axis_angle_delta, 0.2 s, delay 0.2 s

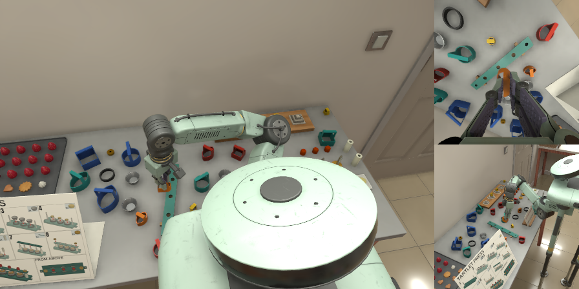R 483 198 186, 8 7 -99, -64 77 0, 12. Base. Camera -55 132 969, 64 -13 -76, -18 -98 1

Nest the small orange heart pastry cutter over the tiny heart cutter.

position: 6.7 -7.9 -0.8; rotation: 0.01 -0.01 1.00 9.7; gripper: 0.9
base: 0.0 0.0 0.0
